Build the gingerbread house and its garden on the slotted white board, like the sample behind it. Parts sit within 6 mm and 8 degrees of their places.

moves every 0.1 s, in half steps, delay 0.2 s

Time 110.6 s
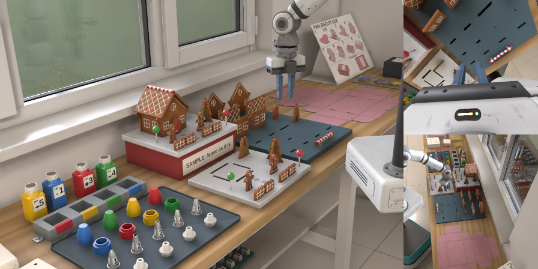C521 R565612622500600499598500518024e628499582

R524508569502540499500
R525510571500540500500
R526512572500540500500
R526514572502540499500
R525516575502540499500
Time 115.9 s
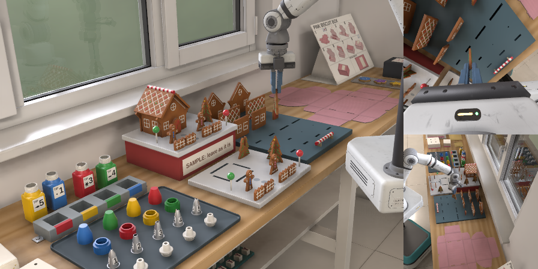C521 R558613635500600500599500512006e620504589

R458496441500460500500
R457498439499460498500
R456498437497462499500
R455498436498462501500
R453498432498460501500
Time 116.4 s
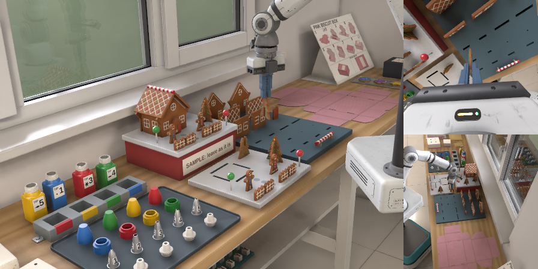C521 R547612620501600500589499546006e615504583

R451500429500460500500
R449504428500464500500
R453508432500470500500
R462512443498476501500
R475518463498486501500
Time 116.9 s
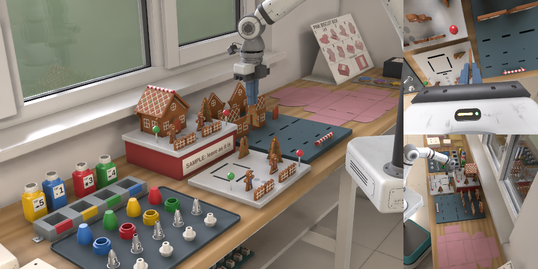C521 R535612603501600500569500572006e609506577

R487520480
R496514493
hold
hold
hold
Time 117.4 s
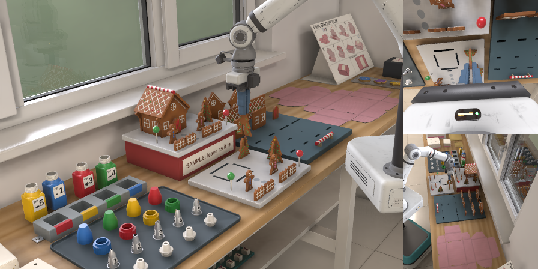C521 R530616596500600499563500578006e605508576

R500502500
R499506498
R499512498
R500518500
R500526500
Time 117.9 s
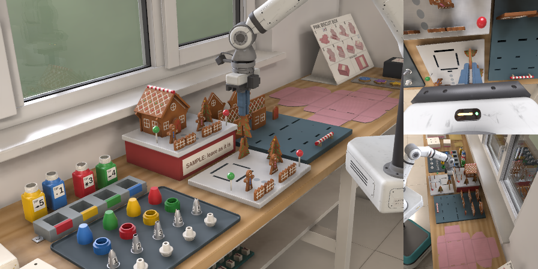C521 R530617596500600499563500578006e605509576

R500532500
R500534500
R500532500
R500534500501500502500
R502536499
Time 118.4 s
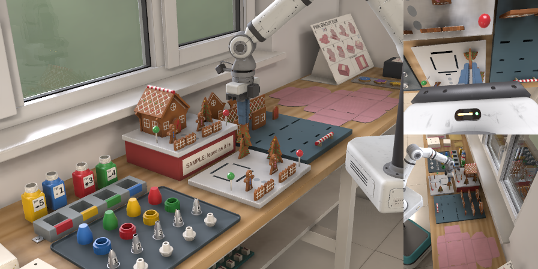C521 R530624596500600499563500578006e601511577

R502534499
R500530500
R500524500
R500514500
R500506500
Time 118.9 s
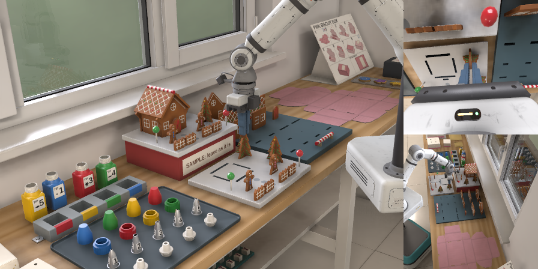C521 R530633596500600500563500578006e598514578

hold
hold
R500500500500500500518
hold
hold
hold
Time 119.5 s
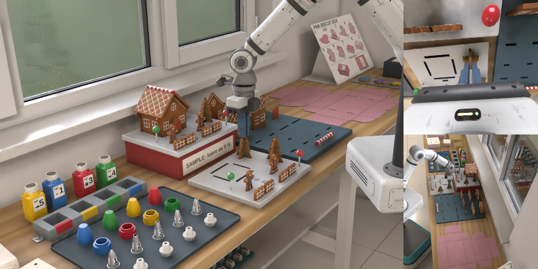C521 R530633596500600500563500578006e597514578

hold
R500500500
R500490500
R500472500
R501444506500506500500
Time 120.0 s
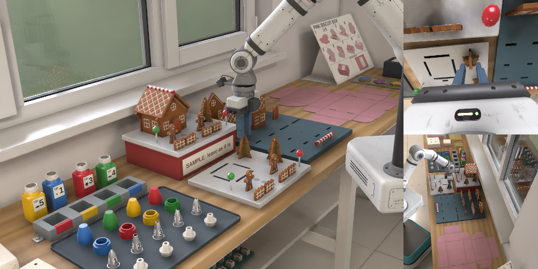C521 R530633596500600500563500578024e597514578

R506418515500518500500
R514412533500530500500
R523424554500536500500
R529446569500538500500
R531466577500540500500
